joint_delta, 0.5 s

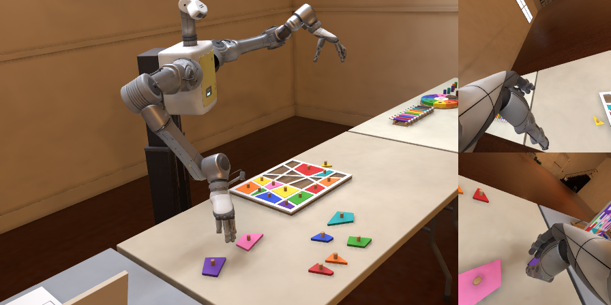R joints 1 99 -62 115 18 -52 139, 353 -666 79, 0 1 -100, 35 -94 -1, 24, tips 15 31 134, 26 71 136, 7 71 136, -11 44 71. L joints 68 70 -41 124 69 -92 64, 625 263 477, 0 0 -100, -100 0 0, 104, tips 9 10 133, 25 -112 135, 7 -113 135, -11 -113 131. Torso joints 764. Base. Camera 740 -1995 892, -25 90 -35, 97 24 -7

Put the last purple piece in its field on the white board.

R436502494379442633545499t500500500i500500500r500500499 L500500500499500500499500 B500500500
